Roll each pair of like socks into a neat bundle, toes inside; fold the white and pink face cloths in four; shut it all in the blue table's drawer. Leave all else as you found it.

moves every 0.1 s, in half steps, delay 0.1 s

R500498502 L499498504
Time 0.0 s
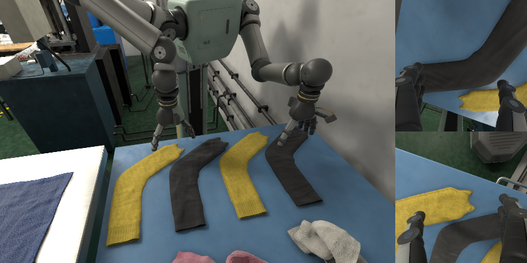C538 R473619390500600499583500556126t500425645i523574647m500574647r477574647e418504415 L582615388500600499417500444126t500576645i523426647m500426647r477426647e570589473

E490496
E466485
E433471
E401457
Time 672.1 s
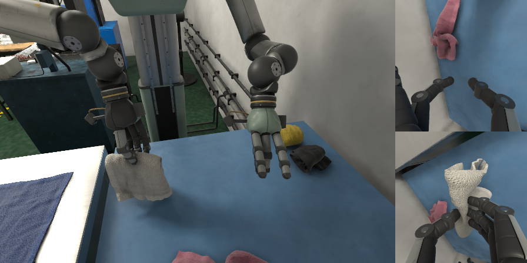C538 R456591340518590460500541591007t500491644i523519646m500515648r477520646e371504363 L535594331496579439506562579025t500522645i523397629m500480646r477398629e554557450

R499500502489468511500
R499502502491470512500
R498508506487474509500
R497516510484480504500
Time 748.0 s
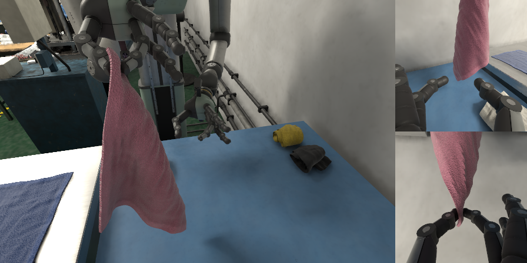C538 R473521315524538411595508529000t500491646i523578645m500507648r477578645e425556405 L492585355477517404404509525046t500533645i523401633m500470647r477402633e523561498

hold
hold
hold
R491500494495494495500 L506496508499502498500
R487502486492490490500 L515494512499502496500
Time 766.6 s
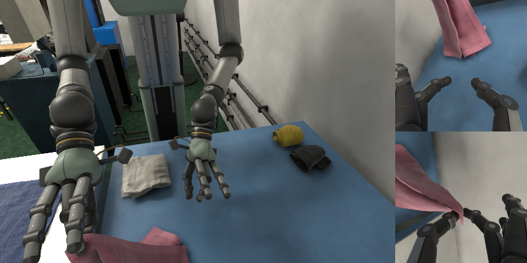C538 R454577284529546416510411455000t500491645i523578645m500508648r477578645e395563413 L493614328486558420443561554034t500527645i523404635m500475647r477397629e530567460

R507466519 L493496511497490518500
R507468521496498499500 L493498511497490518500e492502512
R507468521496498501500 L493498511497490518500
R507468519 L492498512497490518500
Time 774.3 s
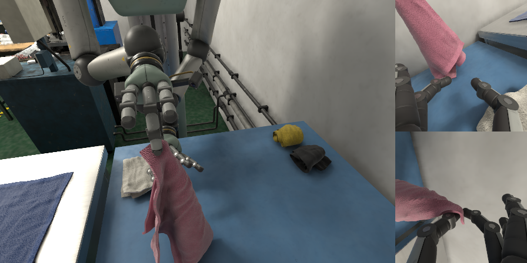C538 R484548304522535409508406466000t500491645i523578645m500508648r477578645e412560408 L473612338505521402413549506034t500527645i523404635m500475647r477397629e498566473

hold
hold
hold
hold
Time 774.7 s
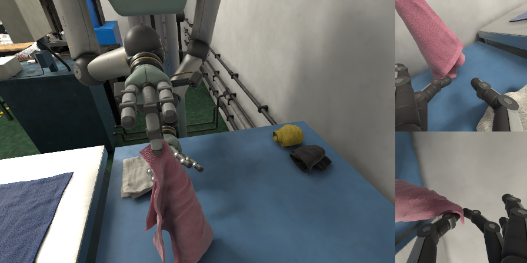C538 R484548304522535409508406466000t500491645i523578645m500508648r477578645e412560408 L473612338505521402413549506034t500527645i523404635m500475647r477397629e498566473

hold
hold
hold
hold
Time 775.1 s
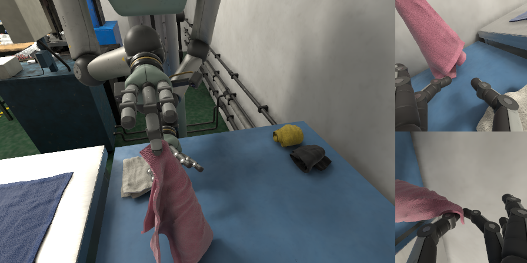C538 R484548304522535409508406466000t500491645i523578645m500508648r477578645e412560408 L473612338505521402413549506034t500527645i523404635m500475647r477397629e498566473

hold
hold
hold
hold
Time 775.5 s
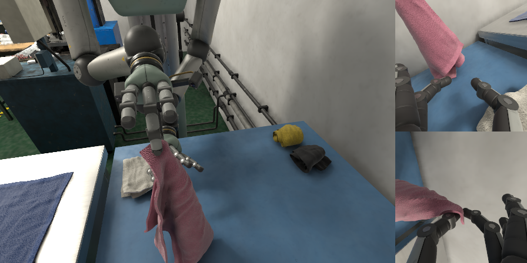C538 R484548304522535409508406466000t500491645i523578645m500508648r477578645e412560408 L473612338505521402413549506034t500527645i523404635m500475647r477397629e498566473

hold
hold
hold
hold
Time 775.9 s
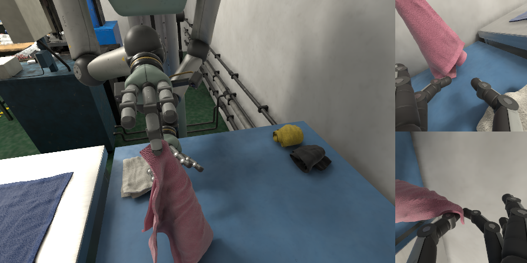C538 R484548304522535409508406466000t500491645i523578645m500508648r477578645e412560408 L473612338505521402413549506034t500527645i523404635m500475647r477397629e498566473

hold
hold
hold
hold
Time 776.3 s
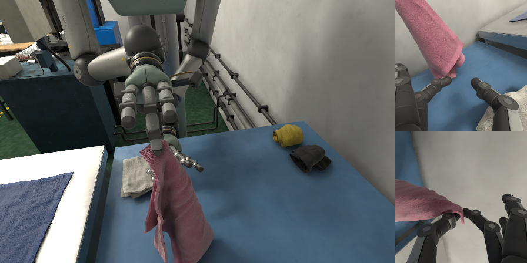C538 R484548304522535409508406466000t500491645i523578645m500508648r477578645e412560408 L473612338505521402413549506034t500527645i523404635m500475647r477397629e498566473

L522484504500510506500t500501500m500498500
L544470508501520511500t500505500m500495500
L555464511501522511500t500508500m500491500
L553462510501524511500t500511500m500489500e599500518
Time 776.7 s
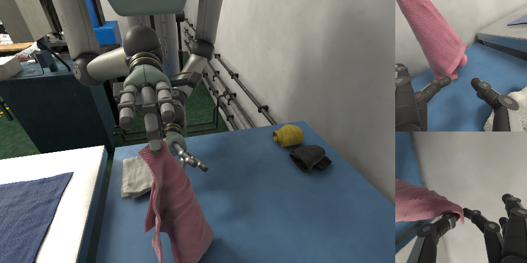C538 R483548304522535409508406466000t500491645i523578645m500508648r477578645e411560408 L479609339496521402412545514039t500529645i523405635m500473647r477397629e510567478

L554462508501524511500t500511500m500490500e603496511
L552464506501524511500
L550464505501524513500
L549462503501524513500
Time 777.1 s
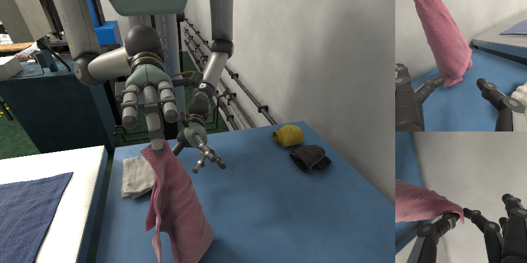C538 R484548304522535409508406466000t500491645i523578645m500508648r477578645e412560408 L490601340477522405412537530060t500539645i523405635m500462647r477397629e531565480

L543458493503524513500
L538454481505526514500
L533454476507526514500
L532454473507526514500
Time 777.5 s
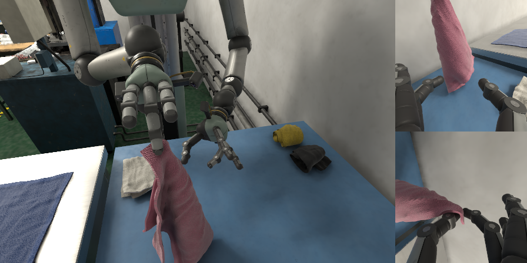C538 R484548304522535409508406466000t500491645i523578645m500508648r477578645e411560408 L499592338458521412416527547062t500541645i523405635m500462647r477397629e548561474

L532454473507528514500
L532456473507528514500
L534454474507526514500
L530456473507526512500
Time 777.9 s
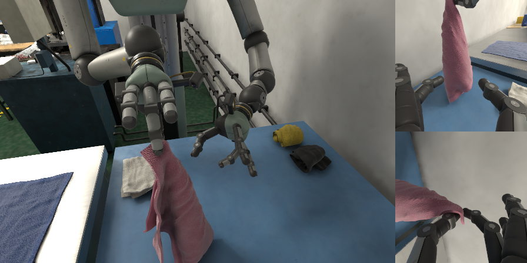C538 R484548304521535409508406466000t500491645i523578645m500508648r477578645e411560408 L506583332439519423425515564062t500541645i523405635m500462647r477397629e560555461

L521458468506526510500
L512460462506524510500
L504462455506524508500
L497464451507524506500
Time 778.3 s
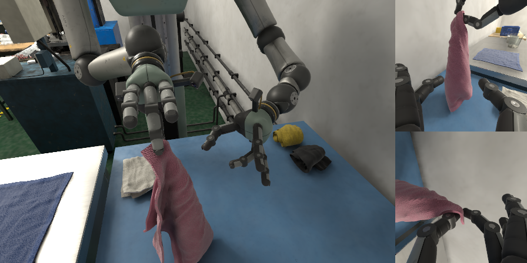C538 R484548304521535409508406466000t500491645i523578645m500508648r477578645e411560408 L510574325424517437437506577062t500541645i523405635m500462647r477397629e566548443

L493464448507524504500
L495466451507522504500
L497478472504514501500
L498490493
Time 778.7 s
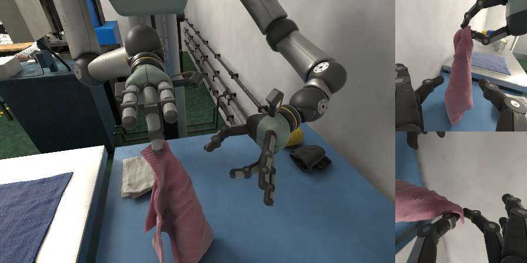C538 R484548304521535409508406466000t500491645i523578645m500508648r477578645e411560408 L509567314414516451451500587062t500541645i523405635m500462647r477397629e566539424

hold
hold
hold
hold
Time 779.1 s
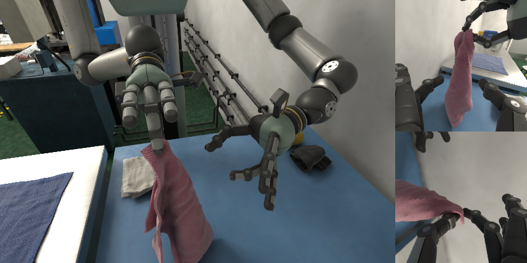C538 R484548304522535409508406466000t500491645i523578645m500508648r477578645e411561408 L510567314414517452452500587062t500541645i523405635m500462647r477397629e566538424

L494498498
L494498500
hold
L497498503
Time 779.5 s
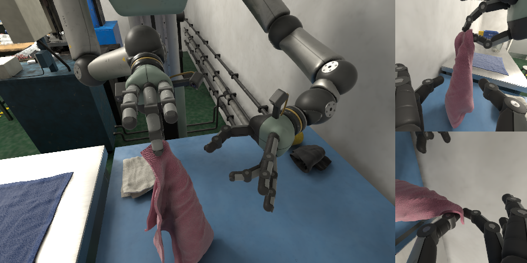C538 R484548304521535409508406466000t500491645i523578645m500508648r477578645e411560408 L509567314414517452452500587062t500541645i523405635m500462647r477397629e566538423

hold
hold
hold
hold
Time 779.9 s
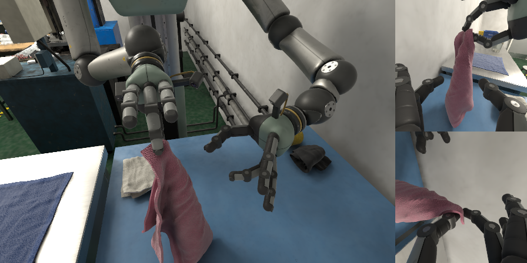C538 R484548304521535409508406466000t500491645i523578645m500508648r477578645e411560408 L509567314414517452451500587062t500541645i523405635m500462647r477397629e566538423

hold
hold
hold
hold
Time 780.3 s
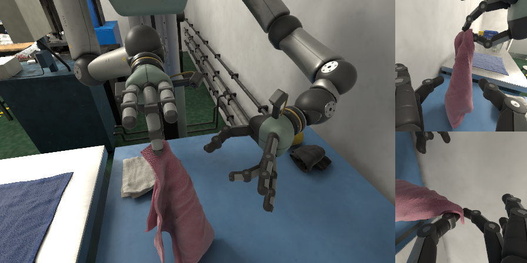C538 R484548304521535409508406466000t500491645i523578645m500508648r477578645e411560408 L509567314414517452451500587062t500541645i523405635m500462647r477397629e566538423

hold
hold
hold
hold
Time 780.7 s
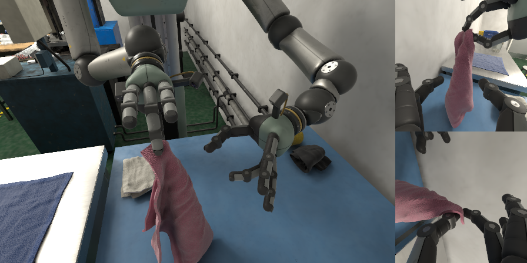C538 R484548304521535409508406466000t500491645i523578645m500508648r477578645e411560408 L509567314414517452451500587062t500541645i523405635m500462647r477397629e566538423

hold
hold
hold
hold
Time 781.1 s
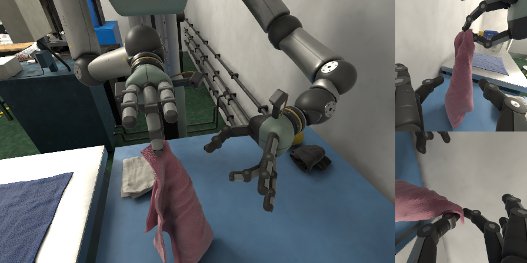C538 R484548304521535409508406466000t500491645i523578645m500508648r477578645e411560408 L509567314414517452451500587062t500541645i523405635m500462647r477397629e566538423

hold
hold
hold
hold
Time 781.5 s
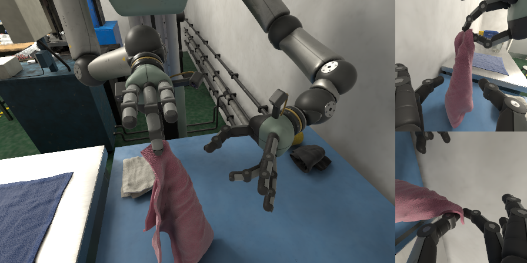C538 R484548304521535409508406466000t500491645i523578645m500508648r477578645e411560408 L509567314414517452451500587062t500541645i523405635m500462647r477397629e566538423

L481496495t500499500i500493494m500501500
L466494487m500502500
L459494483500502500500t500493499i500495495m500511498r500502502
L459494483t500499500i500496496m500501500r500500501
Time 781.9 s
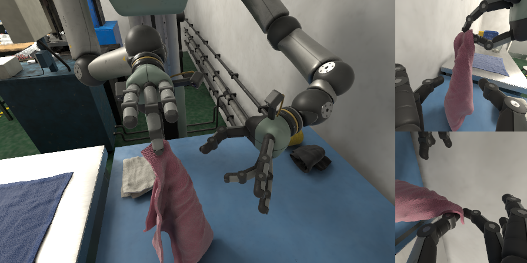C538 R484548304521535409508406466000t500491645i523578645m500508648r477578645e411560408 L505566312414517452452500588060t500540645i523401632m500463647r477397629e563539420

L461494485500502500500t500496500m500505500
L462496488t500500501i500498498m500497501
L462494486500502500500
L461492483i500495496r500499499
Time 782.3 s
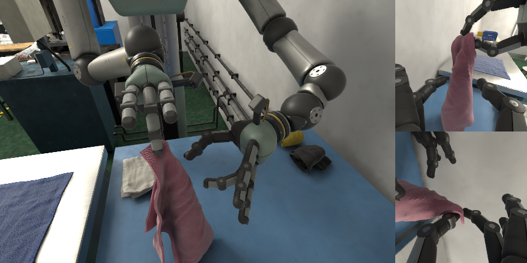C538 R484548304521535409508406466000t500491645i523578645m500508648r477578645e411561408 L497566308413517454453500588053t500537645i523403634m500466646r477399630e559538416

L461492483500502500500
L462496486
L475496491r500498498
Li500498498
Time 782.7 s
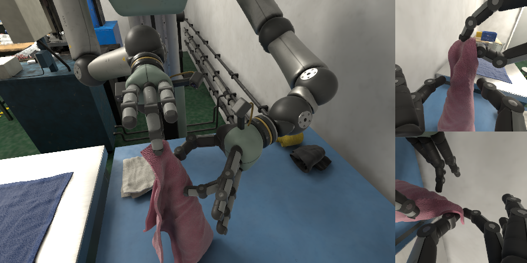C538 R484548304521535409508406466000t500491645i523578645m500508648r477578645e411560408 L489565304412517455454500589055t500537645i523399631m500465647r477399631e554538412

L499496504
hold
Li500498498
Lt500499500i500498498m500501500r500498498
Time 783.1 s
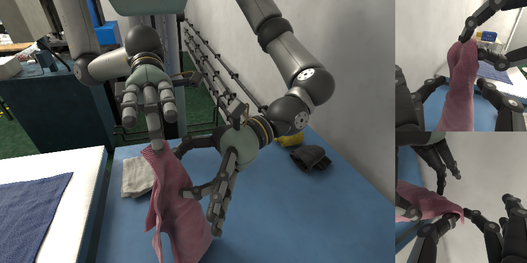C538 R484548304522535409508406466000t500491645i523578645m500508648r477578645e411560408 L489565304412517455454500589055t500537645i523399631m500465647r477399631e555538412

Lt500496500m500504500
Lt500494499m500505500
Lm500505500
Lt500494500m500505500
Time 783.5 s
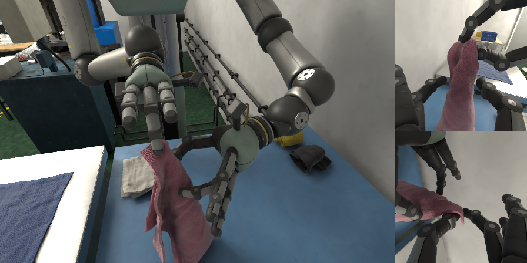C538 R484548304521535409508406466000t500491645i523578645m500508648r477578645e411560408 L489565304412517455454500589048t500534645i523400632m500468647r477400631e555538412

Lt500495500m500505500
Lt500495500m500505500
Lt500495500m500505500
Lt500495500m500505500
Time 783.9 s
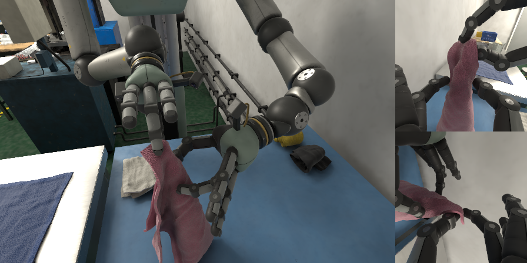C538 R484548304521535409508406466000t500491645i523578645m500508648r477578645e411560408 L489565304412517455454500589038t500529645i523400632m500474647r477400631e555538412

Lt500495500m500505500
Lt500495500m500505500
Lt500495500m500505500
Lt500495500m500505500
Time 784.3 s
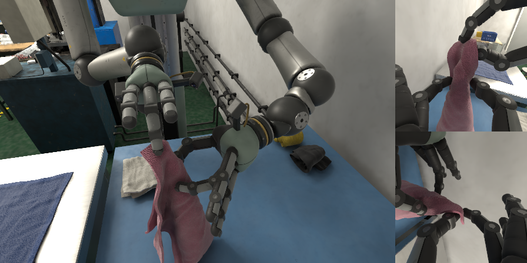C538 R484548304521535409508406466000t500491645i523578645m500508648r477578645e411560408 L489565304412517455454500589027t500523645i523400632m500479647r477400631e555538412

Lt500495500m500505500
Lt500495500m500505500
Lt500495500m500505500
Lt500495500m500505500
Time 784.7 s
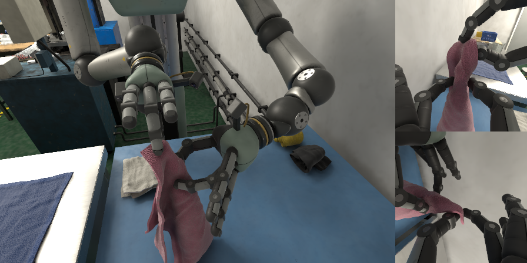C538 R484548304521535409508406466000t500491645i523578645m500508648r477578645e411560408 L489565304412517455454500589016t500518645i523400632m500485647r477400631e555538412

Lt500495500m500505500
Lt500495500m500506500
Lt500495500m500506500
Lt500495500m500506500
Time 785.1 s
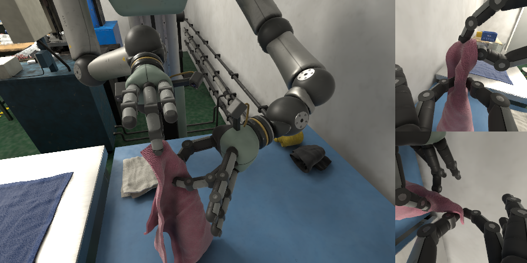C538 R484548304521535409508406466000t500491645i523578645m500508648r477578645e411560408 L489565304412517455454500589006t500514645i523400632m500490647r477400631e555538412

Lt500494499m500507499
Lt500493499m500508499
Lt500496499m500505498
Lt500487494i500499499m500519490r500500499
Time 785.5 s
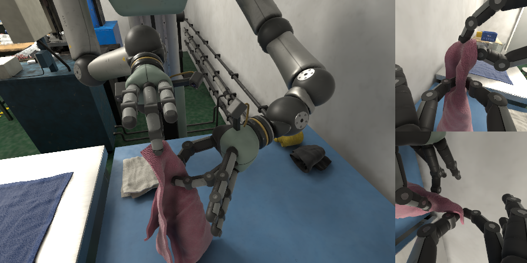C538 R484548304521535409508406466000t500491645i523578645m500508648r477578645e411560408 L489565304412517455454500589004t500513646i523400632m500492649r477400631e555538412

Lt500477489i500502502m500532481r500503502
Lt500473485i500505504m500539474r500506504
Li500507505m500538474r500506504
Li500507505r500504503
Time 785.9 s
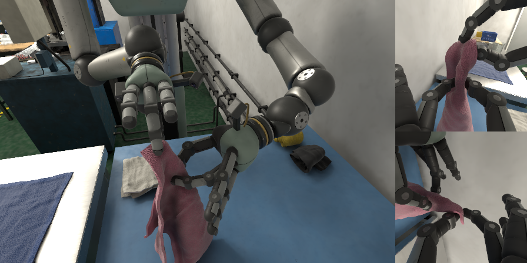C538 R484548304521535409508406466000t500491645i523578645m500508648r477578645e411560408 L489565304412517455454500589002t500511646i523403634m500492648r477407637e555538412

Li500507505r500501501
Li500507504
Li500507504r500499499
hold
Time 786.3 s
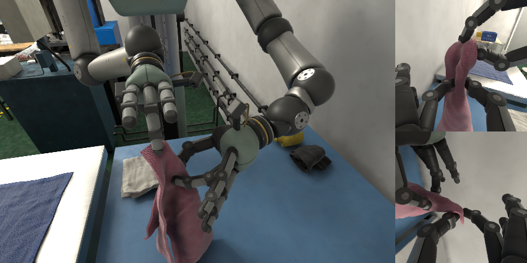C538 R484548304521535409508406466000t500491645i523578645m500508648r477578645e411560408 L489565304412517455454500589002t500511646i523412640m500492648r477411640e555538412

Li500506503
Lr500503502
Li500505502r500504503
Li500504502
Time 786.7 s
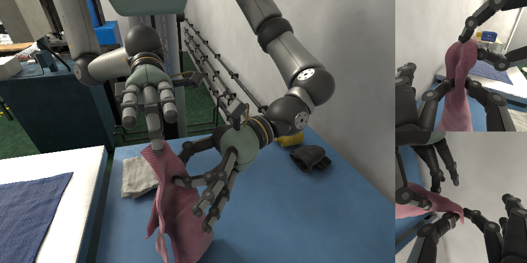C538 R484548304521535409508406466000t500491645i523578645m500508648r477578645e411560408 L489565304412517455454500589002t500511646i523418643m500492648r477412640e555538412

Lr500501500
Li500502501r500498498
hold
hold
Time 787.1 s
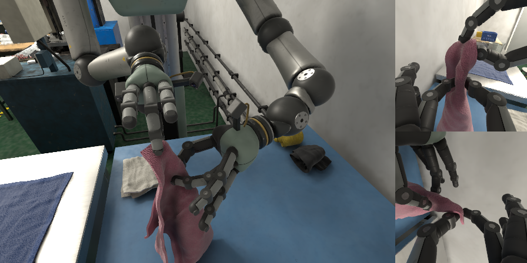C538 R484548304521535409508406466000t500491645i523578645m500508648r477578645e411560408 L489565304412517455454500589002t500511646i523422645m500492648r477416643e555538412

hold
hold
hold
hold
